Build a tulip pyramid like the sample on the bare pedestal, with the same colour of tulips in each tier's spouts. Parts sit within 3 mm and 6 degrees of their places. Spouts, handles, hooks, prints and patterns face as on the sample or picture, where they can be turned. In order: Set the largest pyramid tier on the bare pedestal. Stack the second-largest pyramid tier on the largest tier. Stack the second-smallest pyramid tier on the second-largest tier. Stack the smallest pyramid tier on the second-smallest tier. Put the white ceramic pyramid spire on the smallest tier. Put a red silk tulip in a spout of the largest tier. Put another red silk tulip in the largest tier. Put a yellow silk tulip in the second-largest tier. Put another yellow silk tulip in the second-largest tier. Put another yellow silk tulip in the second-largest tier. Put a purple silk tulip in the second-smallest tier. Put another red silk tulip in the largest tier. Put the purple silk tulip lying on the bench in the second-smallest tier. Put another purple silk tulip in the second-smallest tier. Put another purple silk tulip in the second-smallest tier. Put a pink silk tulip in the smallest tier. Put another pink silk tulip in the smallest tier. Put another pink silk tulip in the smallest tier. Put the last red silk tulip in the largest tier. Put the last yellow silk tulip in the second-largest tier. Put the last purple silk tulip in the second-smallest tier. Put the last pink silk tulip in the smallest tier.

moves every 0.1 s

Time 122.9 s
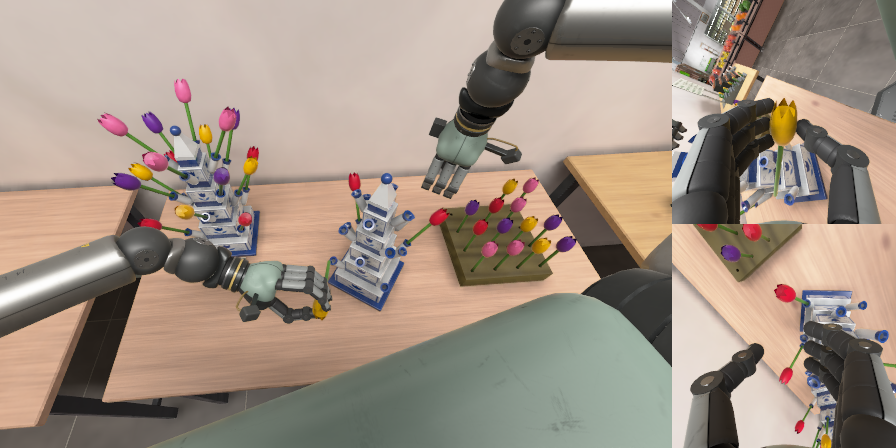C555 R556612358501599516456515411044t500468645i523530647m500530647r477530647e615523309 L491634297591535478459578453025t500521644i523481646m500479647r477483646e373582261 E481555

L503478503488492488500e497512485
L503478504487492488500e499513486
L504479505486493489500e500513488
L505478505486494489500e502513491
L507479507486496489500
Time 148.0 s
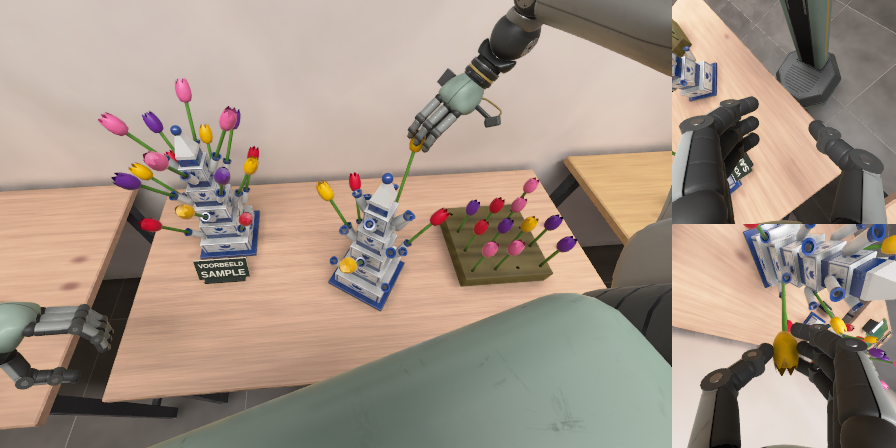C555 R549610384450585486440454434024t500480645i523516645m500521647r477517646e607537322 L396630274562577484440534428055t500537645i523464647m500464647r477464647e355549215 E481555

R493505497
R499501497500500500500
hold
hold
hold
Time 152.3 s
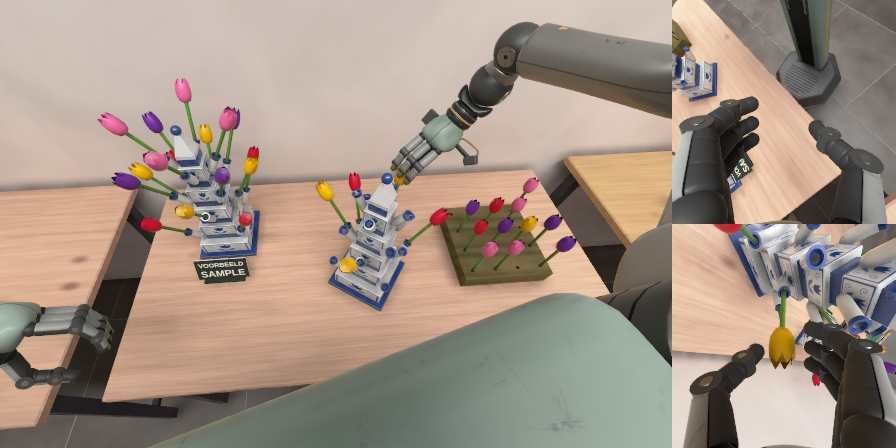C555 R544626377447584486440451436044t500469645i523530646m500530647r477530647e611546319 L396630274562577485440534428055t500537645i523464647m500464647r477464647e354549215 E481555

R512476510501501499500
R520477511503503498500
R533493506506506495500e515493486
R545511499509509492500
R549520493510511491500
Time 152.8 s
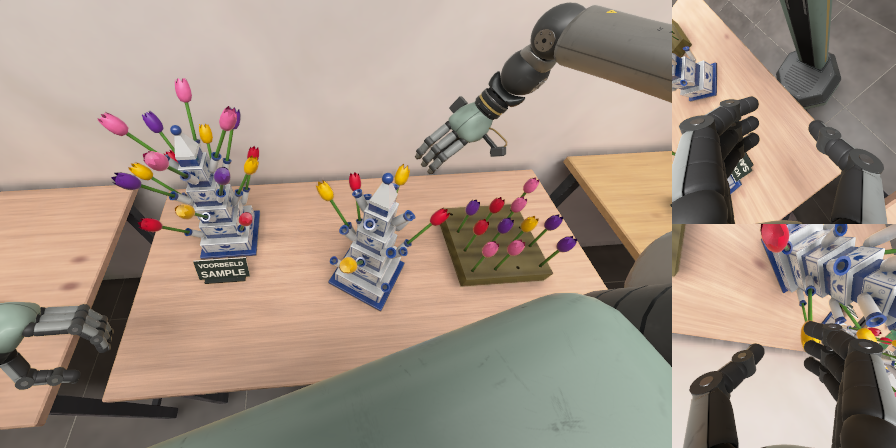C555 R561624381454589500430464439044t500469645i523530646m500530647r477530647e618543312 L396630274562577484440534428055t500537645i523464647m500464647r477464647e354549215 E481555

R548524491510512491500
R546526492511511491500
R546527492511511490500
R544528492510511491500
R542529492510511491500
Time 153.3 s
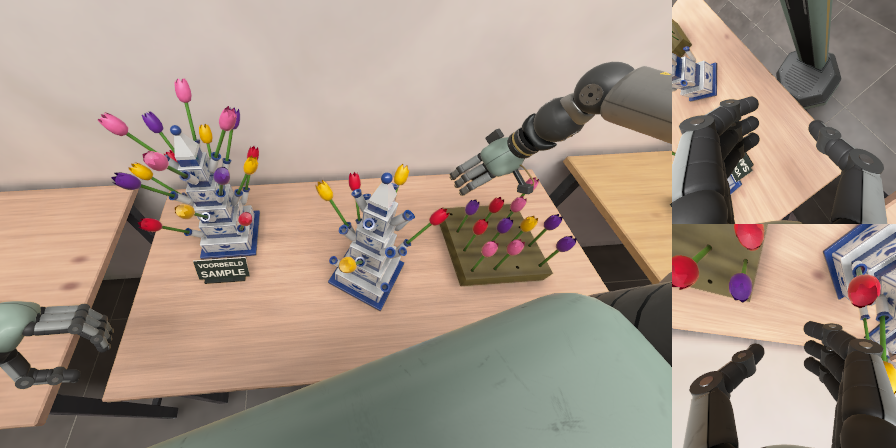C555 R584637378470593524415486450044t500469645i523530646m500530647r477530647e631551293 L396630275562577485440534428055t500537645i523464647m500464647r477464647e354549215 E481555

R539533493509509492500
R534536493508508493500
R521537495505505496500
R507535498502502499500
R501530500
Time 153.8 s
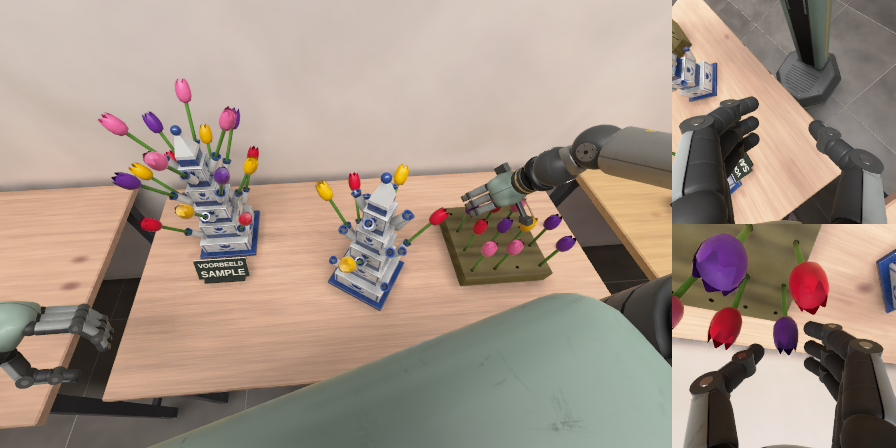C555 R598657376483592536409499459044t500469645i523530646m500530647r477530647e633554288 L396630275562577485440534428055t500537645i523464647m500464647r477464647e354549216 E481555

R499522499
R500511498
hold
hold
hold
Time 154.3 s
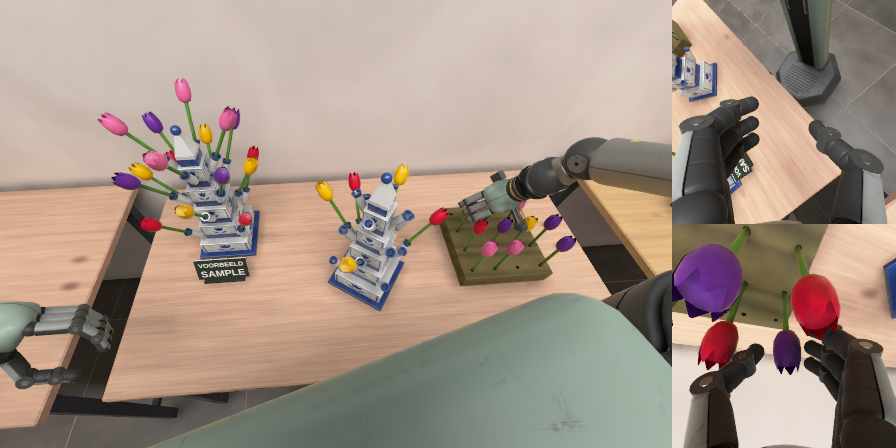C555 R598663376483592537409499459044t500469645i523530646m500530647r477530647e632554290 L396630275562577485440534428055t500537645i523464647m500464647r477464647e354549215 E481555

hold
hold
R499500500
hold
R499499499
hold
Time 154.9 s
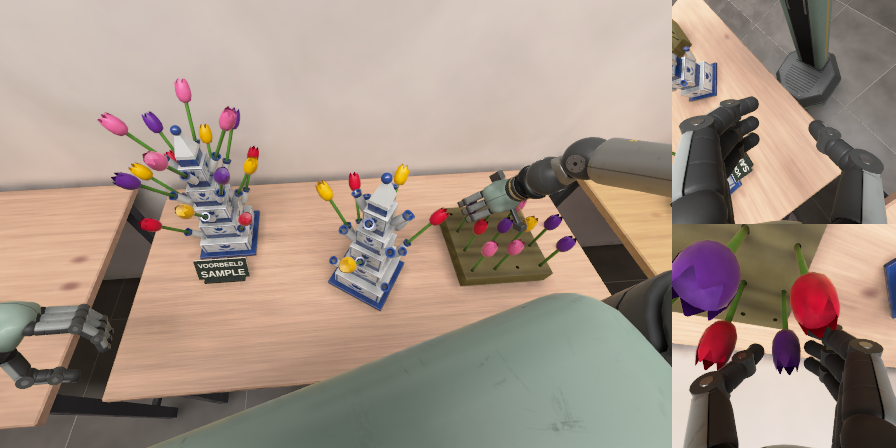C555 R598663376483592536409499459044t500469645i523530646m500530647r477530647e632554290 L396630275562577485440534428055t500537645i523464647m500464647r477464647e354549215 E481555

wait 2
R500499498t500503500i500497500m500495499r500496500
R500500497t500507500i500493500m500492499r500493500
Rt500510500i500490500m500489500r500490500
Rt500511500i500489500m500489500r500489500
Rt500502500i500499500m500499500r500498500
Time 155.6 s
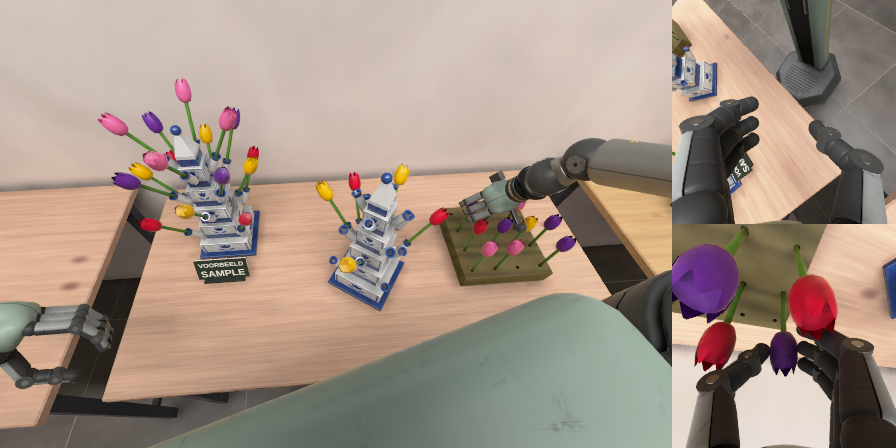C555 R598663375483592537409499459028t500476645i523521646m500521647r477521647e632554290 L396630275562577485440534428055t500537645i523464647m500464647r477464647e354549215 E481555

R500497499t500503499i500501500m500499499r500500499
R500490499t500503498
R500481499t500506498i500497499m500494498r500497499
R499470499
R496464501m500494499
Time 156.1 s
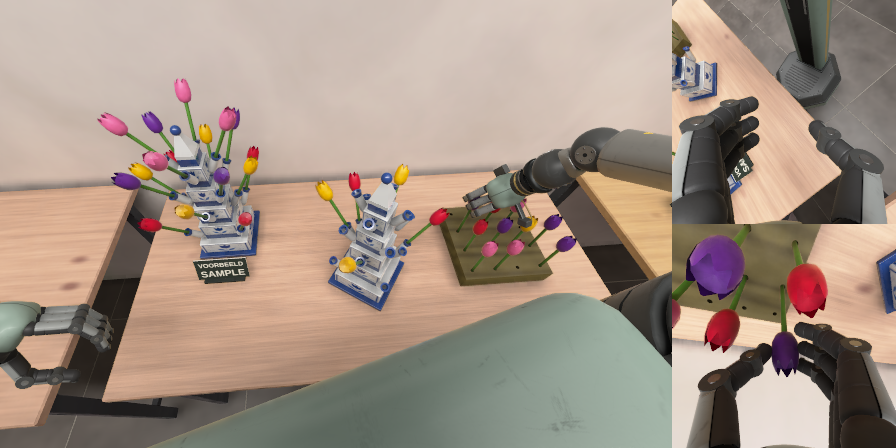C555 R598655375483591537409499459027t500478644i523519646m500522647r477518646e634553286 L396630275562577484440534428055t500537645i523464647m500464647r477464647e354549215 E481555

R485462509498499499500
R473464517495498498500m500494499
R462469523493498499500
R458476526493498499500
R456479527492498498500e466485552
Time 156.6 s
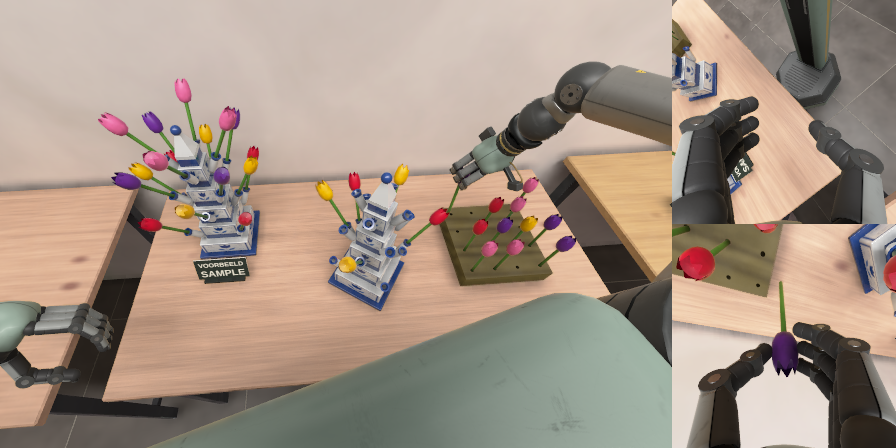C555 R583638385483594528410497457026t500478644i523518646m500522647r477518646e627550300 L396630275562577484440534428055t500537645i523464647m500464647r477464647e354549215 E481555

R456480525492497498500e459483552
R455478524493497498500e457483547
R455478521493498498500
R455475518492498499500
R454474514492497499500
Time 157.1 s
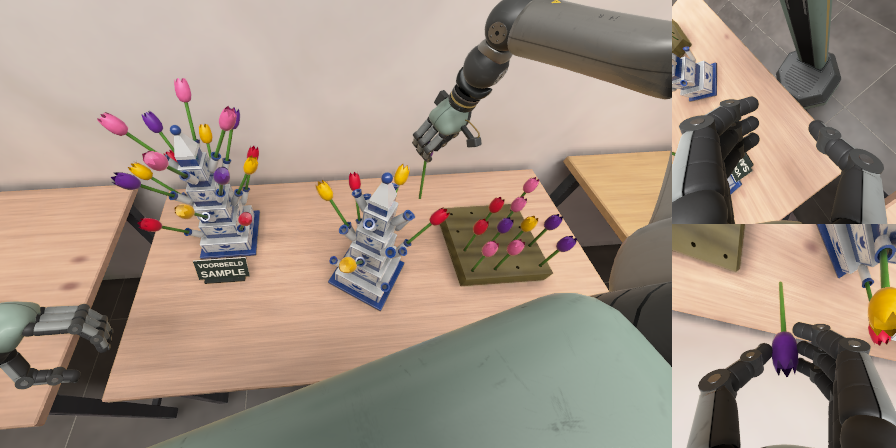C555 R559626398486598513412493453026t500478644i523518646m500522647r477518646e604541324 L396630274562577485440534428055t500537645i523464647m500464647r477464647e354549215 E481555

R454472509492497498500e445476529
R455470503492497498500e445470522
R457466498492497498500e444468516
R459465493492497499500e446471511
R460464489492498499500e448472506
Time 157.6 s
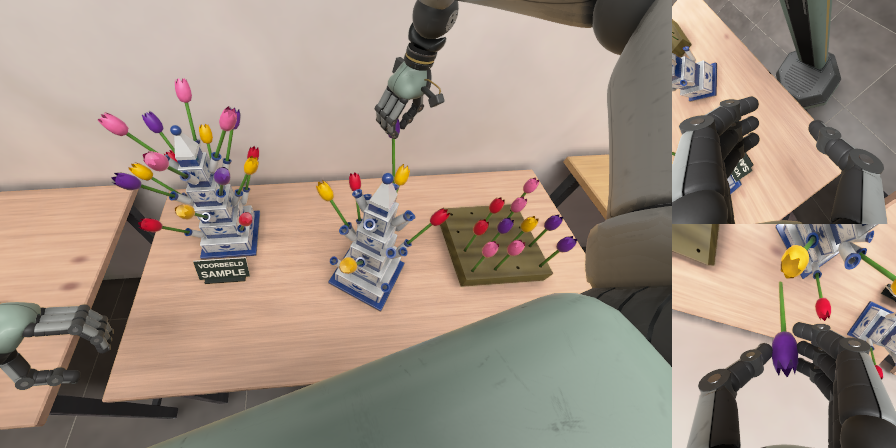C555 R534610399488599497414488450025t500479644i523518646m500522647r477518646e577526335 L396630274562577484440534428055t500537645i523464647m500464647r477464647e354549214 E481555

R462466486493498498500e449474502
R463469485493498498500e448476498
R467474484493498499500e453481496
R476484485495498500500e468489497
R486495487497499500500e482495499
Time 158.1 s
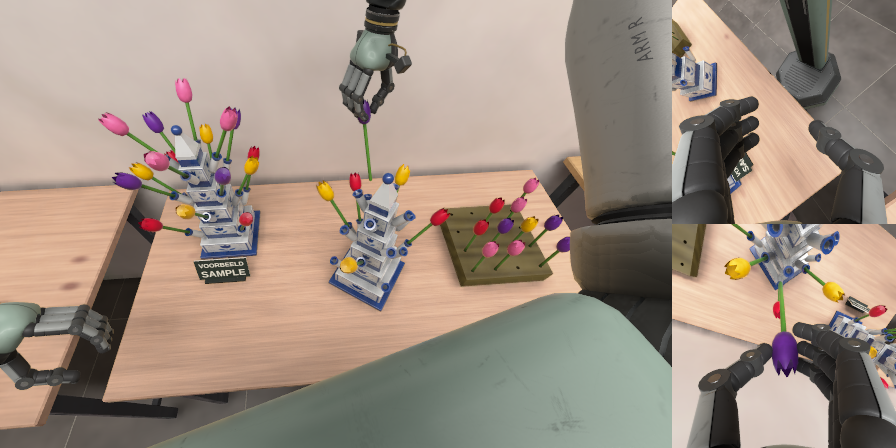C555 R516595392491598485416484448025t500479644i523518646m500522647r477518646e556514334 L397631274562577485440534428055t500537645i523464647m500464647r477464647e355549215 E481555

R496501491498499500500e491499500
Re495499500
hold
hold
hold
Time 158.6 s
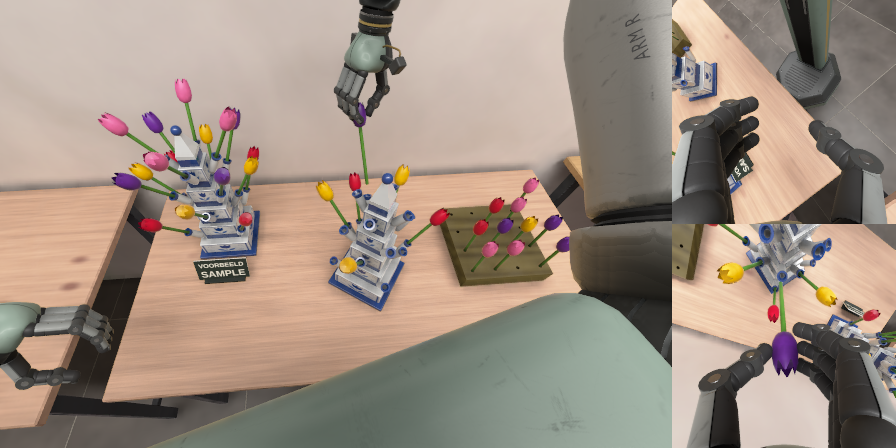C555 R514595390491598483416484448025t500479644i523518646m500522647r477518646e554513333 L396630274562577485440534428055t500537645i523464647m500464647r477464647e354549215 E481555

hold
R502500498
R503500497
hold
Rt500503500m500494498
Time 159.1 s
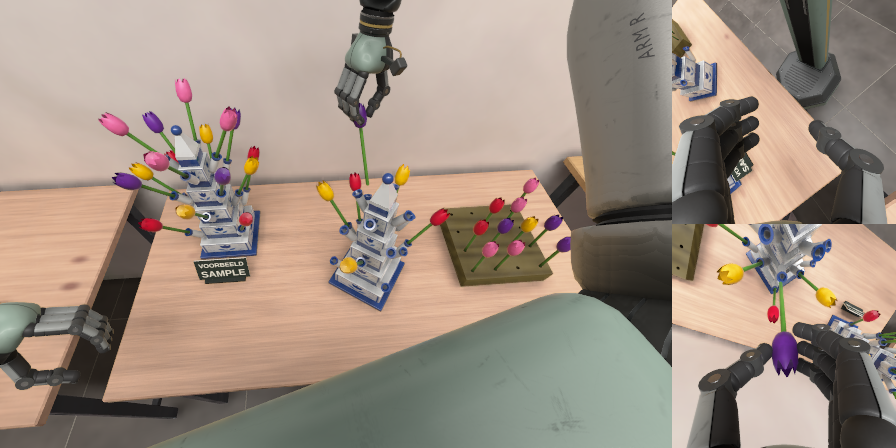C555 R514595389491598483416484448025t500479644i523518646m500522647r477518646e555513333 L396630274562577485440534428055t500537645i523464647m500464647r477464647e355549215 E481555

hold
R501500499
R502504497500501501500
R504510493500501502500
R505514490501501502500
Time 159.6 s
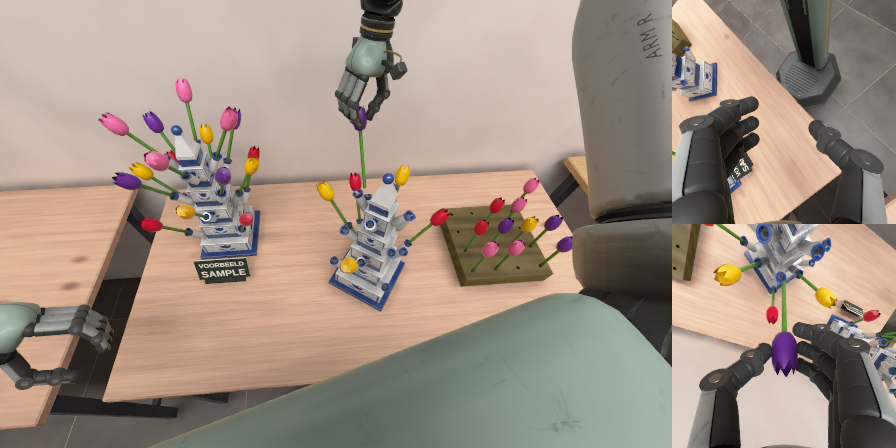C555 R514598388490598483416483449025t500478645i523518646m500521647r477517646e559514334 L397631274562577485440534428055t500537645i523464647m500464647r477464647e355549215 E481555

R505516489501501502500
R505516489
R504516489
R503516490m500497500r500498500
R503515490m500499500
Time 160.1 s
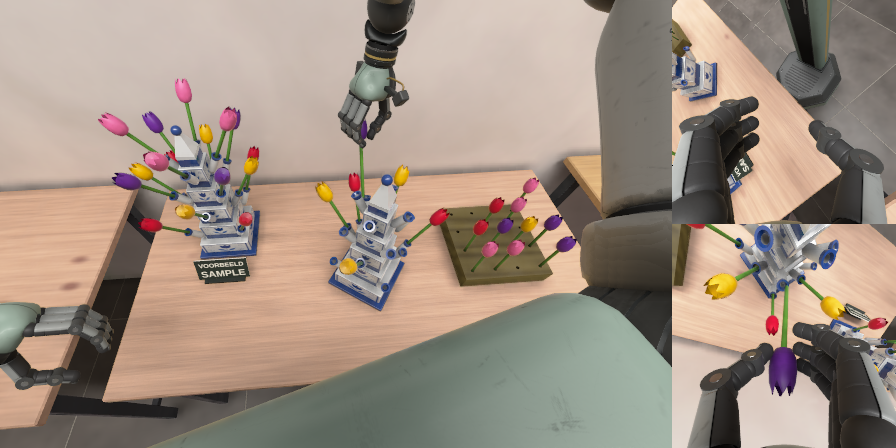C555 R516607383488598484416482449020t500480645i523518646m500517645r477518646e568518334 L396630274562577485440534428055t500537645i523464647m500464647r477464647e354549215 E481555

R503512491r500499500
R503510493t500502499
R503507495t500500501i500501501m500501501r500501501
R502502497t500502501i500498501m500498501r500498501
Ri500497501
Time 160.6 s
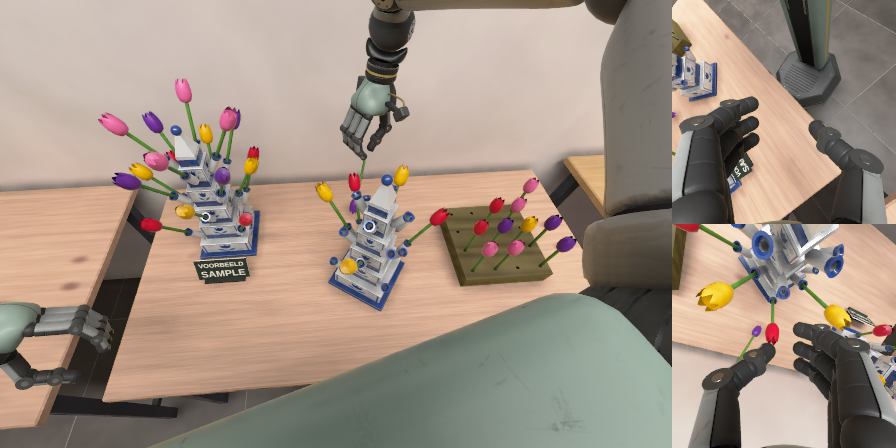C555 R516612380488598484416482449018t500481645i523519646m500517646r477517647e571520334 L396630274562577485440534428055t500537645i523464647m500464647r477464647e354549215 E481555

R501499499t500502500i500499500m500499500r500499500
Rt500501500i500498500m500499500
Rr500499500
Rr500499500
hold
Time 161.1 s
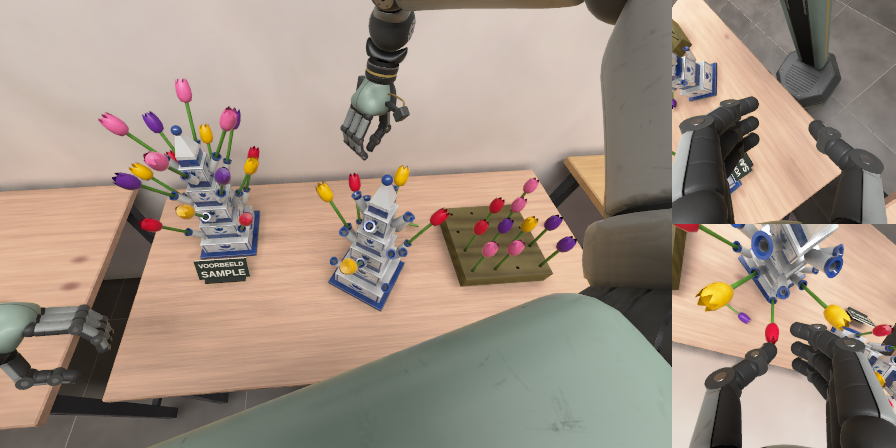C555 R516611380488598484416482449015t500483645i523516647m500515647r477515647e571520334 L396630274562577485440534428055t500537645i523464647m500464647r477464647e354549215 E481555

hold
hold
hold
R501492503t500498500i500502500m500502500r500503500 L508502502503501501500t500498500i500503500m500502500r500503500
R504486507501501500500t500494500i500506500m500506500r500506500 L517507506506503501500t500494500i500506500m500506500r500506500
